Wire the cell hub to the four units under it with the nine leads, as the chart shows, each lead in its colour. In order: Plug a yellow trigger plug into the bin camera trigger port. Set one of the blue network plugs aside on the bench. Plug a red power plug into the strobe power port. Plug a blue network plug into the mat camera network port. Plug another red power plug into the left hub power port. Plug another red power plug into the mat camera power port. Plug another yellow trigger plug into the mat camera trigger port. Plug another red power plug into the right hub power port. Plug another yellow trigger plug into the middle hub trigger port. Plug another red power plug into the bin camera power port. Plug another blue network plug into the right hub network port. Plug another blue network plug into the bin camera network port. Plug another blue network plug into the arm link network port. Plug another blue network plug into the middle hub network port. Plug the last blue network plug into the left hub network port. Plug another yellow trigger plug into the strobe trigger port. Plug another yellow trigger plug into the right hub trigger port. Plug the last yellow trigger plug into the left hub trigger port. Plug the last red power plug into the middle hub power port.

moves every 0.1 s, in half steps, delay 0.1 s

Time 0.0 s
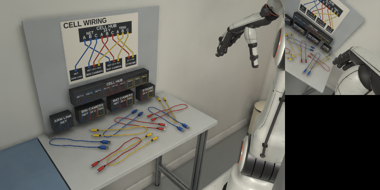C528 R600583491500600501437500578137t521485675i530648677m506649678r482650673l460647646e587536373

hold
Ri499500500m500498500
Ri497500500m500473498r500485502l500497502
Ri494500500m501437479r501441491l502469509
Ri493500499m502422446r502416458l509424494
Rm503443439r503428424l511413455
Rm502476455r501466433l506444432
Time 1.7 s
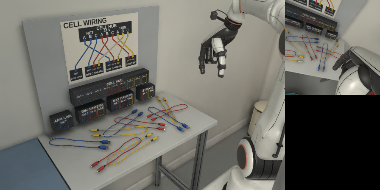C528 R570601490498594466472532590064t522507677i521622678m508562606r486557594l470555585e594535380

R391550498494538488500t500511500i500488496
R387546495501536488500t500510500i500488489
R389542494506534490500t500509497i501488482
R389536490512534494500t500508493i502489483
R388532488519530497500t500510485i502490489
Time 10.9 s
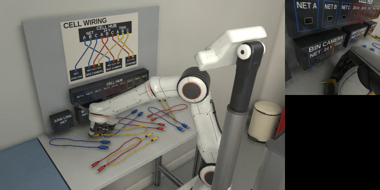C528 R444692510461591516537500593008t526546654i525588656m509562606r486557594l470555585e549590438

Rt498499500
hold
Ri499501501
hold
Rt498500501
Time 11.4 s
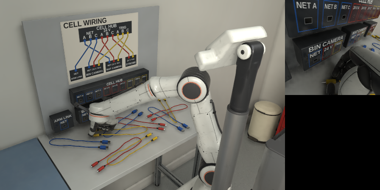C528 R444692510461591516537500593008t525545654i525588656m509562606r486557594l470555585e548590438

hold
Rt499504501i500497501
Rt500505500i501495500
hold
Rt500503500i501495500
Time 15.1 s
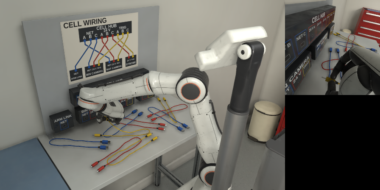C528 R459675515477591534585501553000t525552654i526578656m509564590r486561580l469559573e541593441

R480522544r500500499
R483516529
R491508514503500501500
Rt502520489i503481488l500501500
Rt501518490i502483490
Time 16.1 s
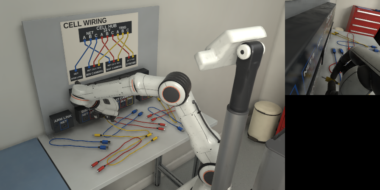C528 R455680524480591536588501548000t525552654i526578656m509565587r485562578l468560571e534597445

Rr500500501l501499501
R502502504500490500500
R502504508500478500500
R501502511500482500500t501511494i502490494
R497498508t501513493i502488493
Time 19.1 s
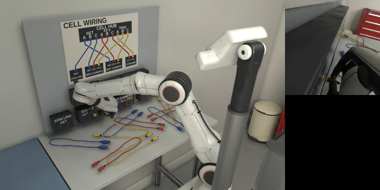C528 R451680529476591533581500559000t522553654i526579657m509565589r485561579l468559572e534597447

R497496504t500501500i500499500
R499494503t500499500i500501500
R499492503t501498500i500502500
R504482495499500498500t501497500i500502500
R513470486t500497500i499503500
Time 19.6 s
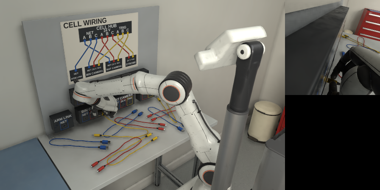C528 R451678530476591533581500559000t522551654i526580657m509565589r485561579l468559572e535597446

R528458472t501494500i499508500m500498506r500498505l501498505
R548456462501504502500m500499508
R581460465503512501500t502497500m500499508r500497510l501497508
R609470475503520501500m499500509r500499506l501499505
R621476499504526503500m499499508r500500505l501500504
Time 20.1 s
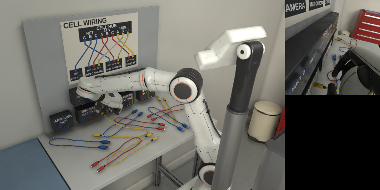C528 R464668522477591535584500554009t523545654i525588657m509563597r486558587l469556579e550589439

R616478524505528502500m500498506r500500503l501500502
R602478558504530500500i500499499m500500503r500500503l501500502
R576480578502528499500m500500502l500500502
R544488559501518497500r500499502l500500502
R515496521
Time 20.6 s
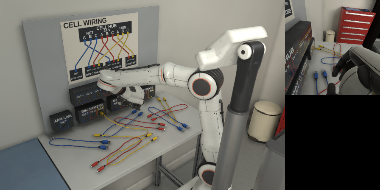C528 R490663534484589543594501533008t524546654i525589656m509562604r486558592l469556583e557587440

R504498503r500499502l501499501
Rl501499501
hold
hold
B500504500
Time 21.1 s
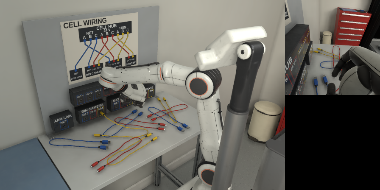C528 R491663535485589543595500532008t524546654i525588656m509561605r486557594l470555585e557588440

B499517500
B498532501
B497543501
B497545501
B498540501
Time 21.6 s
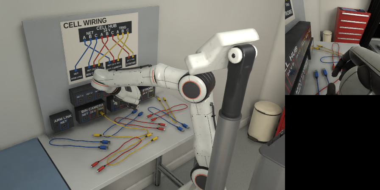C528 R480663525485589543595500532008t524546654i525588656m509561605r486557594l470555585e544588429

B499526501
hold
hold
hold
hold
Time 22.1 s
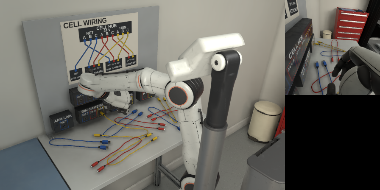C528 R473663519485589544595500532008t524546654i525588656m509561605r486557594l470555585e539588425

hold
hold
hold
R513504507500504500500
R524508517501506502500
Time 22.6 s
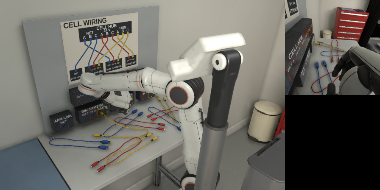C528 R473663519485589544595500532008t524546654i525588656m509561605r486557594l470555585e539588425

R533514526503510501500
R543516532503514501500
R556524543503518501500
R568530553504522500500
R575536558504524500500
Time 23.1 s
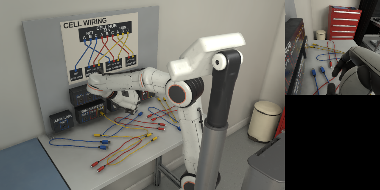C528 R487669531492588548599500517008t524546654i525588656m509561605r486557594l470555585e539588429

R571540556505524502500
R562556547506520499500
R543568532504514498500
R524550517502508499500
hold
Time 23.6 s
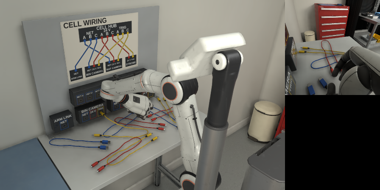C528 R501683542499586551600500502008t524546654i525588656m509561605r486557594l470555585e535591436

hold
hold
R502514521500496500500
R500530540500492500500
R501534533
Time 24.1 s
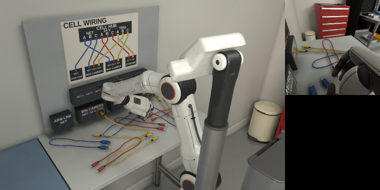C528 R501687546498586551600500504008t524546654i525588656m509561605r486557594l470555585e534592439

R502530517
R503522505
R502516499
Rt500500501
hold
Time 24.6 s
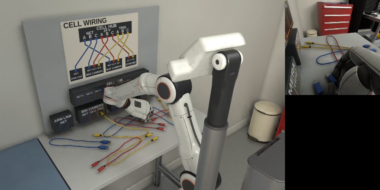C528 R501692549497586551600500505008t524546654i525588656m509561605r486557594l470555585e532594442

Rt500499501
hold
hold
hold
Rt500502500i500498500
Rt499504500i500495500
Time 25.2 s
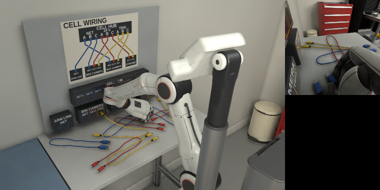C528 R501692548497586551600500505008t525546654i525588656m509561605r486557594l470555585e532594442

Rt500504500
Rt499499500i500499500
Rt500502498i500497498m500500499r500500498l500501499
Rt501507497i502493496m500500496r500500496l501501496
Rt501512495i502489494m500500495r500500496
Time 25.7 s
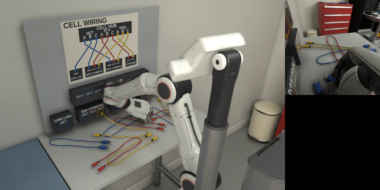C528 R501692548497586551600500505003t525549654i525585656m509561604r486557593l470556584e532594442

R502492499t501508497i502492496m500500495r500500496l501501496
R502482499t501506498i501493497m500500495r500500496l501501496
R500472500t501504499i500495498m500500496r500500496
R500464500t501502500i500496499m500500496r500501496l500501497
R502458499m500500496r500501496l500501497
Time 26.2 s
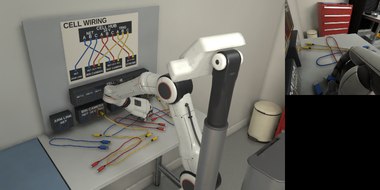C528 R501689548497586551600500505000t524551653i526583655m509562597r486557587l470557578e533593441

R507454496500504500500t501504499i501495498m500500496r500501496l500501497
R522458482500524500500m500500496r500501496l500501497
R540466464498546501500t501505498i501494498m500501497l500501497
R549474455498556501500t501507498i501493497r499502498l500501498
R550474454498560501500t501508497i501492496m500502498r499502498
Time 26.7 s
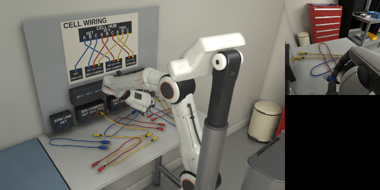C528 R505678544506586550599501488001t524551653i526583656m509562591r486559581l469559573e534592440

R551474456496560500500t502509497i502491496
R552474457496560500500t502510496i502489495r500502499
R550476458496560500500t502512495i502488494
R552480457496560500500
R549496455496560500500
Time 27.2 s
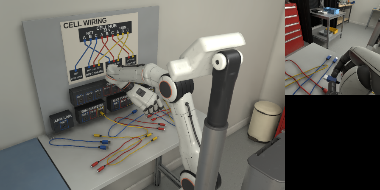C528 R522670530531588536575502433001t524551653i526582656m509564589r486561580l469559572e535594446

R547512451496560502500
R546524449496560502500
R546528449496558502500
R545532448496560502500
R545530448497560504500
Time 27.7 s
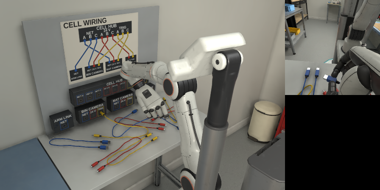C528 R534675516543589514529501404000t524551653i526582656m509564589r486561580l469559572e540595449

R547532447497560504500
R544534450497556504500
R530540467499538503500
R517546480499522503500
R506540490499510503500
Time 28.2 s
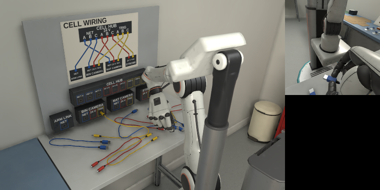C528 R544686504543590493483500401000t524551653i526582656m509564589r486561580l469559572e547594450

R503528496
R501514497
hold
R502498499t503510496i502490495
Rt503506498i501493497r499500499
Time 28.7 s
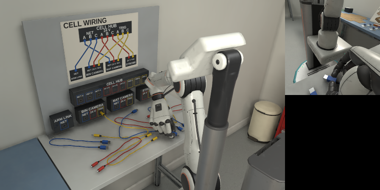C528 R545691503542590491480500402000t524551653i526582656m509564589r486561580l469559572e547594451

Rt502504499i501496499r500500499
Rt500501500i500499500
Rt499500500i500500499r501500500
Rt499499499i500501499
Rt500498499i500501499
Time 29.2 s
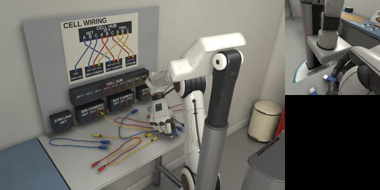C528 R545691503541591492480500402003t524550654i525584657m509564589r486561579l469559572e547594451

Rt500498500i500502500r499500500
Rt500497500i499503500
Ri500502500m500500501r499500501l500500501
Ri500502500m500499507r500497504l500499502
Rt501499501m500497510r500497509l501497507
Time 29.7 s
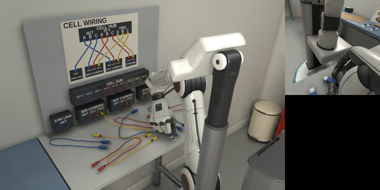C528 R545691503541591492480500402007t524547654i525587656m509564589r486561580l469559572e547594451

Rt501499501m500498511r500499506l501498505
R499498498m500500508r500499504l501498507
R499494498m500500503r500500503l501499506
R502480499m500500503
R502464499500498500500m500500503r500500503
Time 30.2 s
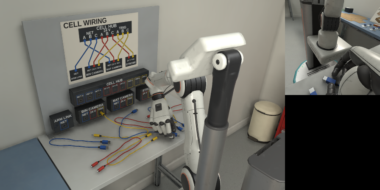C528 R545690503541591492480500402008t524546654i525588656m509561602r486558589l470556582e547594451

R499446498501492502500r500500503l500500501
R501434497501482502500r500500503
R503436496501466502500r500499502
R501446497501450502500r500499502
R495454498501442502500
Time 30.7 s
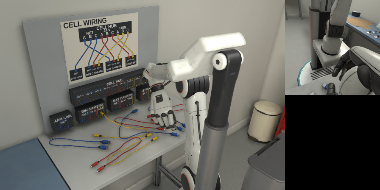C528 R545675503539592501501501400008t524546654i525588656m509561605r486557593l469556584e548590441

R487464502501442502500
R476480510497442504500
R464494518495442503500
R460500523492440502500
R459498521492442502500
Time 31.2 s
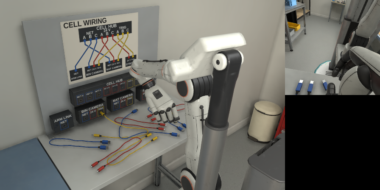C528 R539669506531593518549501413008t524546654i525588656m509561605r486557594l469556584e547588433

R459498521493442504500
R460498523494442505500
R462498522496442505500
R460498523496442505500
R460498523495442507500
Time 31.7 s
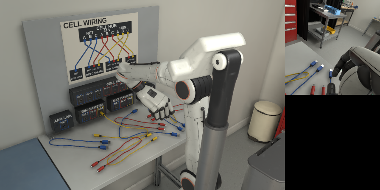C528 R527669513516596525588498452008t524546654i525588656m509561605r486557594l469556584e546587429

R461498525495442507500
R461498525495440507500
R461498525494440505500
R462496526494442505500
R461498525495444507500
